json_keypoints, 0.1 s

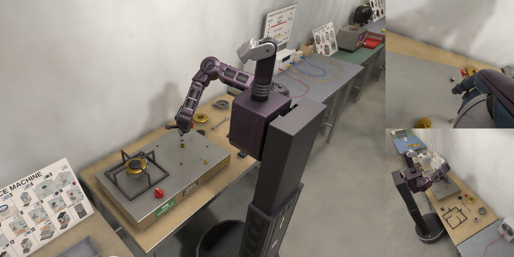R 425 46 153, 0 0 -100, 75 -66 0, 60, tips 12 -10 103, 13 89 104, 5 37 62, -8 34 56, -18 33 50. Base. Camera -375 757 1030, 56 -56 -61, -70 -71 0
{"arm": {"points": [425.5, 45.8, 273.2, 395.3, 72.7, 153.3, 455.3, 19.3, 153.1], "thumb": [12.4, -10.3, 103.2], "index": [13.1, 88.6, 104.0], "middle": [5.0, 36.6, 62.5], "ring": [-8.1, 33.9, 55.8], "little": [-18.1, 32.9, 50.0]}, "base": [0.0, 0.0, 0.000]}

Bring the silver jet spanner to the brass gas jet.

{"arm": {"points": [427.2, 36.5, 274.3, 400.2, 59.7, 154.4, 453.5, 13.6, 154.2], "thumb": [12.5, -1.8, 102.8], "index": [12.1, 80.5, 102.5], "middle": [5.2, 36.3, 62.2], "ring": [-8.1, 33.3, 55.3], "little": [-17.8, 32.9, 49.7]}, "base": [-0.1, -0.1, 0.000]}
